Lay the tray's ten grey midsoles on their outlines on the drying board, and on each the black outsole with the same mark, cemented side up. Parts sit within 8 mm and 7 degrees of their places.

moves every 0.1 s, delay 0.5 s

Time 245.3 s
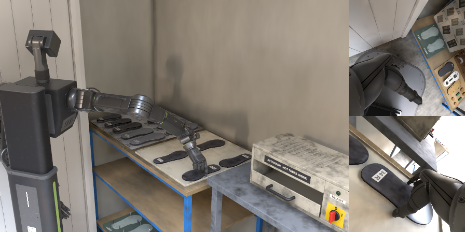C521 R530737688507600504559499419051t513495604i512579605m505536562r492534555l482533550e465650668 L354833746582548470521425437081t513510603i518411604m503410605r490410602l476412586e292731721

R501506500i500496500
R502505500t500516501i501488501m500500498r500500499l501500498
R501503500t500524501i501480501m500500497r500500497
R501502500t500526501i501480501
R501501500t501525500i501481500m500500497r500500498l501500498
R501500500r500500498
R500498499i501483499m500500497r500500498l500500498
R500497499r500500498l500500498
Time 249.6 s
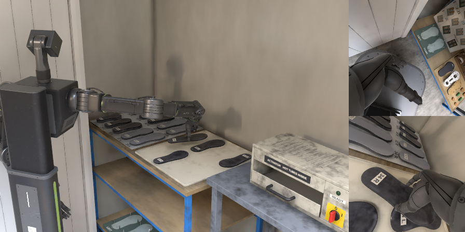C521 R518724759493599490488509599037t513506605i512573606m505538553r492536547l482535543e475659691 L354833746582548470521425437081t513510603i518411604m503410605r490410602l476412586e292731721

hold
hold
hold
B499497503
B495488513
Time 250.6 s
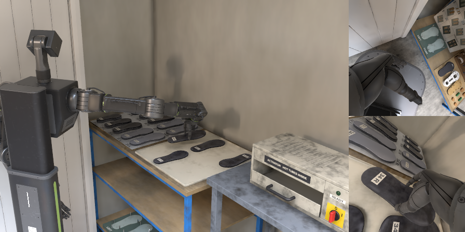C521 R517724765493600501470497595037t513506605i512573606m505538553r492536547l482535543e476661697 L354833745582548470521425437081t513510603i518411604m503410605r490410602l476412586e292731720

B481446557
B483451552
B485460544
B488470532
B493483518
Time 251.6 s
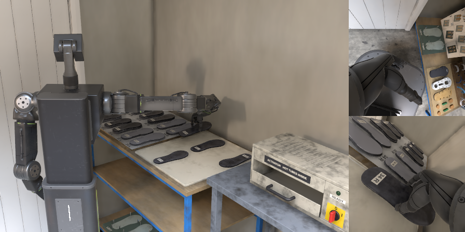C521 R530724793493600498441497581037t513506605i512573606m505538553r492536547l482535543e513661715 L382833722588548498540425447081t513510603i518411604m503410605r490410602l476412586e330731679

hold
hold
hold
R493498506
R487498514
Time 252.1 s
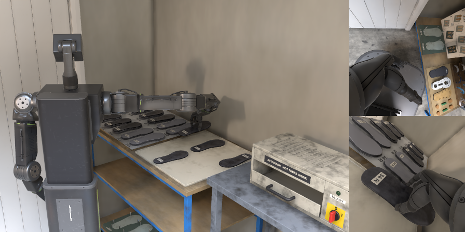C521 R530724794493600498441497580037t513506605i512573606m505538553r492536547l482535543e514661716 L382833722588548499540425448081t513510603i518411604m503410605r490410602l476412586e332731678

R479497523
R473496531500499500500t500518499
R468495537
R465495540
R467500538t501520498i502482498
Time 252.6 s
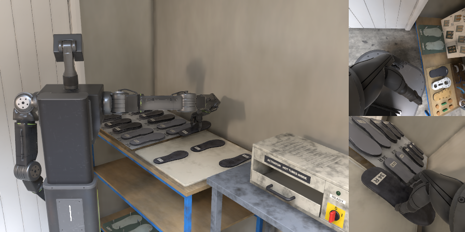C521 R530724794493600498441497581037t513506605i512573606m505538553r492536547l482535543e514661716 L382833722588548499540425448081t513510603i518411604m503410605r490410602l476412586e332731678

R471505533
R480511522
R489515511
R495515503
R498514500t501515499i500487500
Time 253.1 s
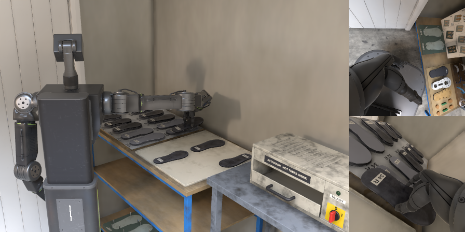C521 R520723806493600498440497580037t513506605i512573606m505538553r492536547l482535543e511663724 L382833722588548499540425448081t513510603i518411604m503410605r490410602l476412586e332731678

R499510499t500505500i500496500
R499506499t500499500i500501500
R499503499t500498500i500501500
Rt500498500i500501500
R499499499t500498500i500502500
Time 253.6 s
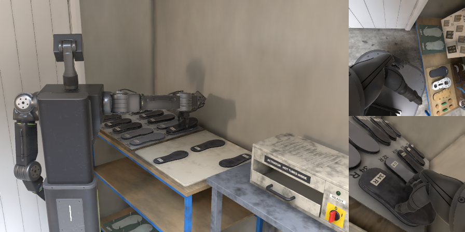C521 R512728815492600498440497580037t513506605i513573606m505538553r492536547l482535543e508665731 L382833722588548499540425448081t513510603i518411604m503410605r490410602l476412586e332731678

R499498499500499500500t500493500i500506500m500500501r500499501l500499501
Rt500486498i500511499m500499505r500499504l501498502
R499497499t501483496i500511498m500500505r500499503l501497503
Rt500490497i500507498m500500505r500499506l500499504
Rt500497500m500500505l500500503
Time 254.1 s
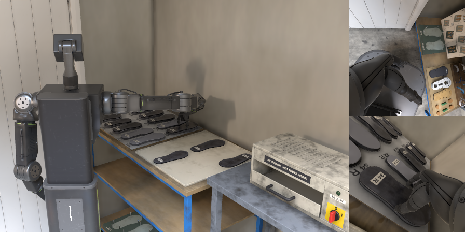C521 R512731815493600498440497580040t513504605i513575606m505538553r492536547l482535543e508667732 L382833722588548499540425448081t513510603i518411604m503410605r490410602l476412586e332731678

Ri500502500r500499504l500500502
Rt500502501m500500503r500500502l501499502
Rl500500501
Rl500500501
Rl500500501
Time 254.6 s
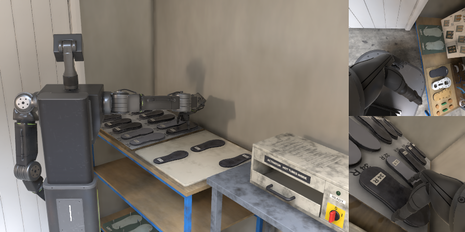C521 R512730815493600498439497579062t513488602i513588604m505537559r492534553l482533547e508667732 L382833722588548499540425448081t513510603i518411604m503410605r490410602l476412586e332731678

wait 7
R499494498
R499490498
R500486498
R499484497t500504501i500495501
R498487490
R496492481
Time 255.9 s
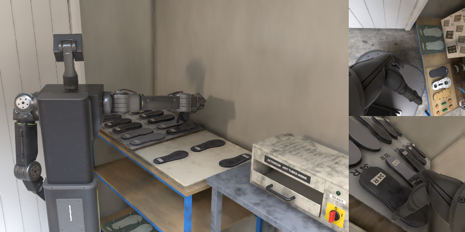C521 R512730815493600498439497579061t513490603i513589604m505537562r492534555l482532550e508667732 L382833722588548499540425448081t513510603i518411604m503410605r490410602l476412586e332731678

R494497469501500499500
R492499458
R490499447
R488500438
R488500433500500500500
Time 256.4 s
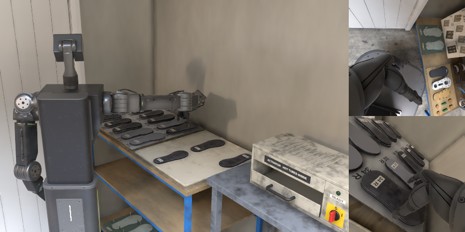C521 R512725813493600498439497580055t513493604i513584605m505537562r492534556l482532550e509665730 L382833722588548499540425448081t513510603i518411604m503410605r490410602l476412586e332731678

R487501430500500500500e504481435
R487500430500500500500e499484436
R486500430500500500500
R486500430500500500500
R487500430500500500500
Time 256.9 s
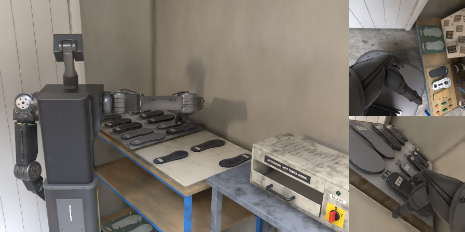C521 R509725795494600499440497580055t513494604i513584605m505537562r492534556l482532550e514660712 L382833722588548499540425448081t513510603i518411604m503410605r490410602l476412586e332731678

R487500430500500500500
R487500430500500500500
R487501431
R487502432500500500500
R488502438
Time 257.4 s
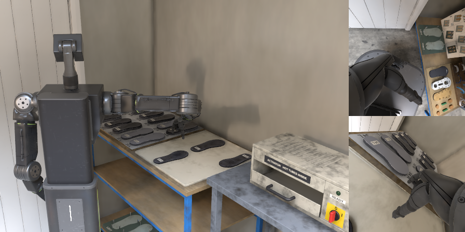C521 R504726768496600500440497580055t513494604i513584605m505537562r492534556l482532550e513653687 L382833722588548499540425448081t513510603i518411604m503410605r490410602l476412586e332731678

R490503445500499499500
R492502458
R494502469
R496501482
hold
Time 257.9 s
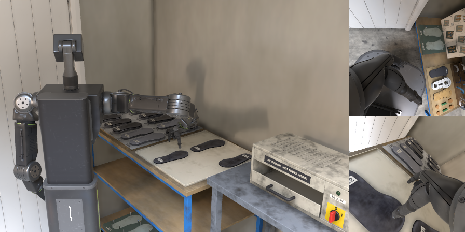C521 R499726740497600501440497580055t513494604i513584605m505537562r492534556l482532550e504647663 L382833721588548499540425448081t513510603i518411604m503410605r490410602l476412586e332731678

hold
hold
hold
hold
hold
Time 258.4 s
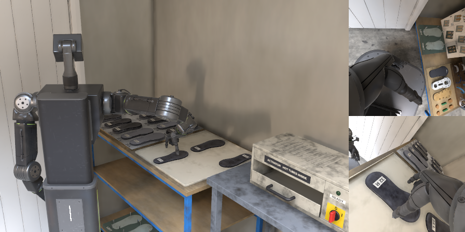C521 R497727726497600502440497580055t513494604i513584605m505537562r492534556l482532550e494645650 L382833721588548499540425447081t513510603i518411604m503410605r490410602l476412586e332731678

R499500501
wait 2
R500510504500503500500
R501520507500505500500
R501525507
R500523505
R500519502
R499516500t500504500i500495500
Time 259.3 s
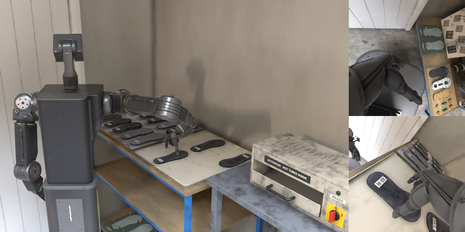C521 R497727726497600501440497580055t513494604i513584605m505537562r492534556l482532550e494645650 L382833721588548499540425448081t513510603i518411604m503410605r490410602l476412586e332731678

R499513500t500506500i500493500
R499510500t500506500i500493500
R500510500t500509501i499493500
Ri500492501
hold
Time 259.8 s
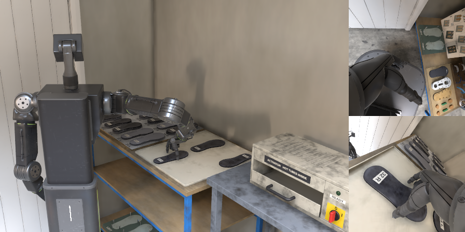C521 R497735727497600501443497582055t513494604i513584605m505537562r492534556l482532550e497649653 L382833721588548499540425448081t513510603i518411604m503410605r490410602l476412586e332731678

Ri500491501
Ri500492501
hold
R501510501501501501500t501504501
hold
Rt502509502i501493501
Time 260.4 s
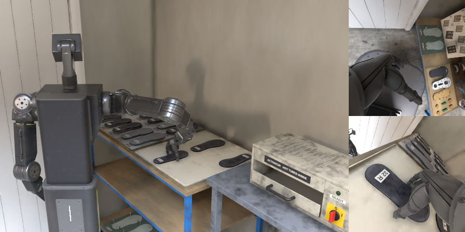C521 R497737727498600501443498582051t511494603i512578605m505537562r492534556l482532550e498649654 L382833721588548499540425447081t513510603i518411604m503410605r490410602l476412586e332731678

Rt502518502i501486500m500500498r500500498l500501499
Rt503526502i502479499m500500497l501500498
Rt503527502i502477499r500500497l501500498
R501509500t503528501m500500497l501500498
R501509500t502527500i501480498r500500498l500500498
R501507500t502527500m500500497r500500498l500500498
R501506500
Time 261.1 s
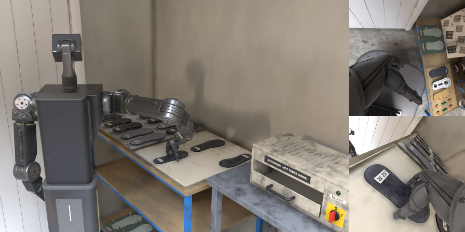C521 R497737728498600501444498583052t511493603i512577605m505537561r492534555l482533549e498649654 L382833721588548499540425447081t513510603i518411604m503410605r490410602l476412586e332731678

R501504501t503526500i502481498m500500497r500500498l500501498
R500503501
R500502501t502526499m500500498r500500498
R500500501
R499499501m500501498r500501498l500501499
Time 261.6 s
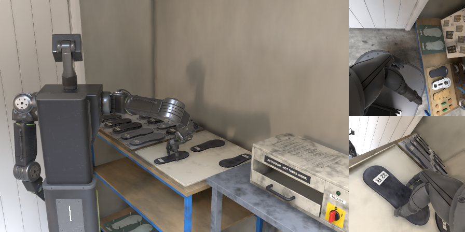C521 R497737727498600501444498583044t511497604i512570605m505537557r492534551l482533546e498649653 L382833721588548499540425447081t513510603i518411604m503410605r490410602l476412586e332731678

R499497501
R499496501i502480497
R499494501
R498491501t501522499r499501499
R498487501
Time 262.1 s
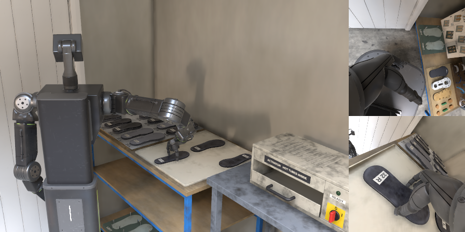C521 R497736727498600501444498583041t512499604i513569605m505537554r492534549l482534544e497649653 L382833721588548499540425447081t513510603i518411604m503410605r490410602l476412586e332731678

R500481505
R501476512
R504477526
R507483543500499500500
R510490557
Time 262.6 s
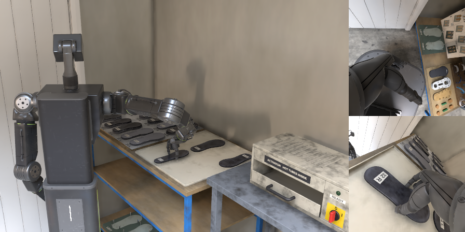C521 R497734727497600502444497583038t512503604i513568606m505538553r492535547l482535543e497648652 L382833721588548499540425448081t513510603i518411604m503410605r490410602l476412586e332731678

R511494566
R512496571
R511497573
R512497573501500500500
R512497573
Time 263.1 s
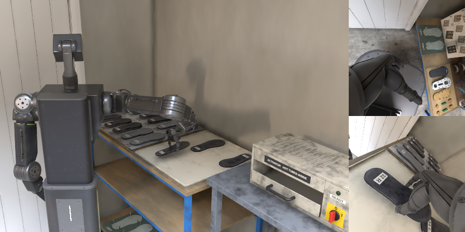C521 R499726736497600501443497582037t512503604i513568606m505538553r491535547l482535543e499645655 L382833721588548499540425447081t513510603i518411604m503410605r490410602l476412586e332731678

R512497573501499499500
R512497573
R512497573
R512497573t502520499r500501500
R512497569501500499500
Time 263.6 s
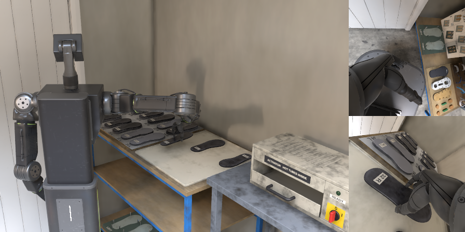C521 R504725761496600501443497582037t512503604i513568606m505538553r491535547l482535543e511650678 L382833722588548499540425448081t513510603i518411604m503410605r490410602l476412586e332731678

R511497563
R509497551
R506498538501500499500
R504498524
R502499512
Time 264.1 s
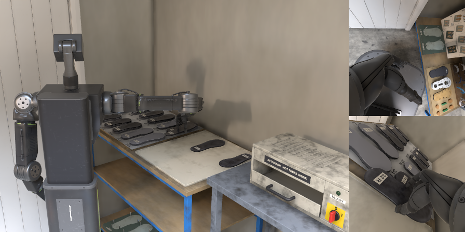C521 R510725793496600501442497581037t512503604i513568606m505538553r491536547l482535543e515658704 L382833722588548499540425448081t513510603i518411604m503410605r490410602l476412586e332731678

R501499505
hold
hold
hold
hold
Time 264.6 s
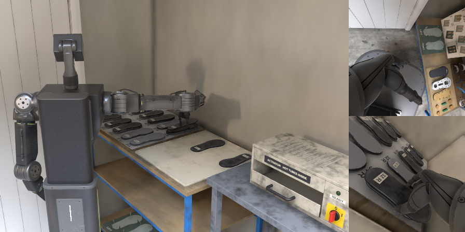C521 R513724811496600501441497581037t513503604i513568606m505538553r491536547l482535543e512663723 L382833722588548499540425448081t513510603i518411604m503410605r490410602l476412586e332731678

hold
R499498498
R499498497
hold
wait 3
R494498506
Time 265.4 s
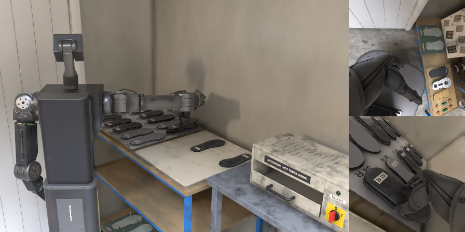C521 R514724812497600501441497581037t513503604i513568606m505538553r491536547l482535543e511663725 L382833722588548499540425448081t513510603i518411604m503410605r490410602l476412586e332731678

R488497514t499520499
R480496525500499500500
R474495532
R469495539
R467495542501498500500
R468501539e479504539
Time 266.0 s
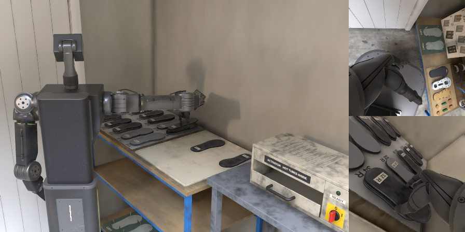C521 R513724812497600501442497581037t513503604i513568606m505538553r491536547l482535543e511663725 L382833722588548499540425448081t513510603i518411604m503410605r490410602l476412586e332731678

R473508532
R482514521500499499500t502520499
R490516510
R496516503
R498514500t501515500i501486498
